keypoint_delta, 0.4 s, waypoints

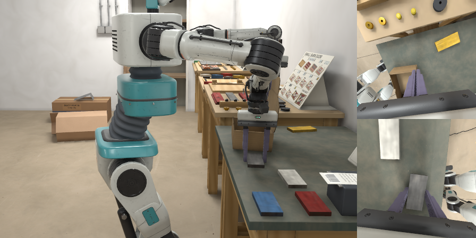R 267 431 1225, 0 100 0, -99 0 12, 54. L 392 267 1596, -7 99 -15, 99 6 -11, 2. Base. Camera 1225, 0 23 97, 100 0 0

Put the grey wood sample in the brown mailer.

R489426514491500500510501497 L500500500495500500504500499
